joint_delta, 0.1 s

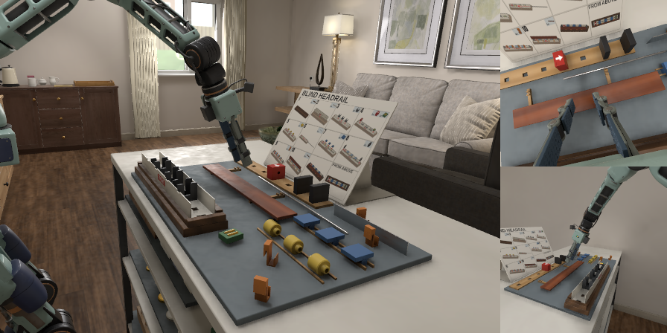R joints 18 47 -31 86 53 42 -64, 576 -370 115, 38 -6 -92, -18 -98 -1, 42. Torso joints 393. Base. Camera -3 -1137 371, 60 75 -28, 79 -62 2

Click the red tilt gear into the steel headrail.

R483558504399492508572500 B500500500
